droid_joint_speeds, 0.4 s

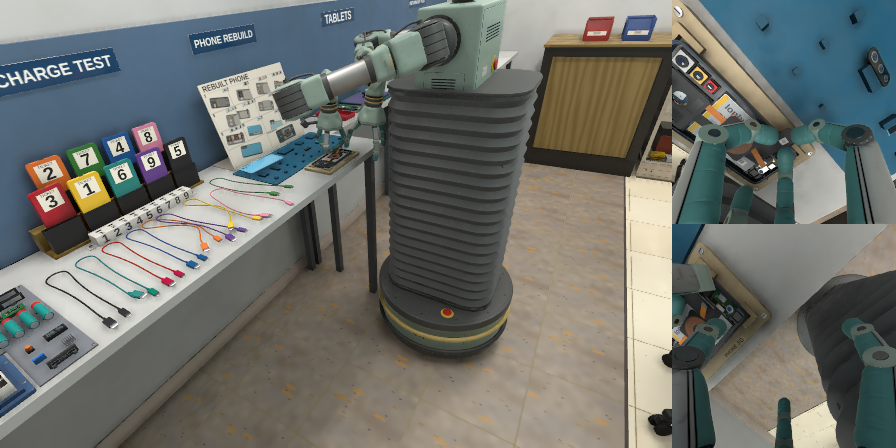R joints 83 -14 -105 114 -140 101 83, 269 137 839, 13 4 -99, -95 -27 -14, 140, tips 0 -78 147, 68 39 146, -67 39 146. L joints 71 42 -89 123 -146 104 40, 410 171 818, 8 -1 -100, 99 -15 8, 17, tips 0 17 132, 14 -7 132, -15 -7 132. Torso joints 349. Base. Camera -328 1200 1310, 49 -68 -54, -84 -54 -8

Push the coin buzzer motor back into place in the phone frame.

[0.00, 0.00, 0.00, 0.00, 0.00, 0.00, 0.00, 0.01, 0.000, 0.000, 0.000, 0.000, 0.000, 0.000, 0.000, 0.000, 0.000, 0.00, 0.00, 0.00, 0.00, -0.03, -0.01, 0.01, 0.98, 0.000, 0.000, 0.000, 0.000, 0.000, 0.000, 0.000, 0.000, 0.000, 0.000, 0.000, 0.000, 0.000]
